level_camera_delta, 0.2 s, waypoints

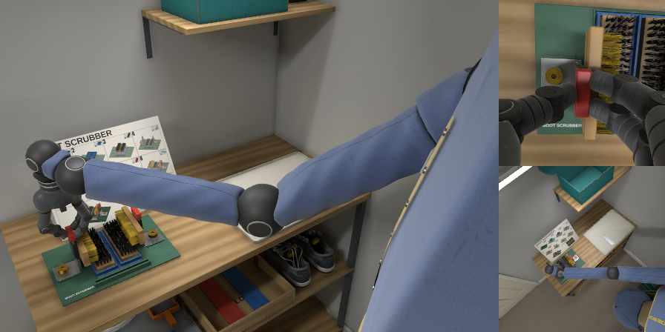R -480 756 912, -5 98 19, 83 -6 55, 8, tips 0 -15 175, 15 16 177, -15 16 177. Base. Camera 901, 0 52 86, 100 -1 0

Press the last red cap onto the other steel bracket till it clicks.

R500506499500500500492t500530484i500474487m500473487 B500500500
